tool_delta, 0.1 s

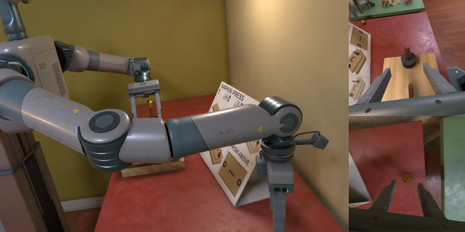R 179 487 513, 0 100 1, -22 1 -98, 55. L -160 391 997, 6 71 -71, -100 0 -9, 84. Base. Camera 565, -5 36 93, 99 14 0

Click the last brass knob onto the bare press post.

R501500502500500500500 L500500500500500500500 B500500500
